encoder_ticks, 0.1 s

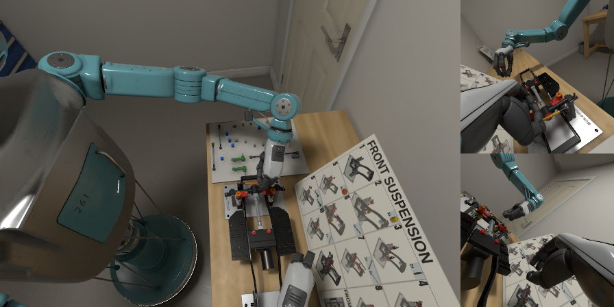R joints 49 19 -13 70 82 -68 -67, 631 -145 145, 35 45 -82, 29 79 55, 12, tips 15 33 124, 21 60 125, 4 60 125. L joints 79 15 -61 47 101 -87 -51, 545 83 124, -31 -3 -95, -10 99 0, 0, tips 17 -39 106, 19 -51 107, 6 -44 67. Torso joints 324. Base. Camera 507 -228 732, -7 55 -83, 100 4 -6
2608,2264,1904,2847,2983,1279,1288,12,15,33,124,21,60,125,4,60,125,2942,2224,1349,2587,3202,1056,1467,0,17,-39,106,19,-51,107,6,-44,67,324,0,0,2048

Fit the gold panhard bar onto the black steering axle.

2608,2264,1904,2846,2984,1279,1288,12,15,33,124,22,60,125,4,60,125,2932,2231,1346,2612,3187,1076,1448,2,17,-33,107,18,-60,108,6,-43,73,324,0,0,2048
